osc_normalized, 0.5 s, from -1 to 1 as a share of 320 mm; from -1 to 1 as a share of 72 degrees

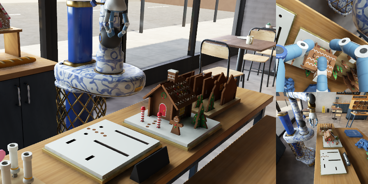R 261 -192 348, 0 0 -100, 0 100 0, 29, tips 0 -23 146, 19 11 146, -19 11 146. Base. Camera 1176 -1193 573, -58 75 -33, 78 63 6

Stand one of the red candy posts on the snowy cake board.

[0.035, 0.128, -0.086, -0.001, 0.000, -0.074, 0.58, 0.000, 0.000, 0.000, 0.000, 0.000, 0.000, 0.000, 0.000, 0.000, 0.000, 0.000, 0.000]
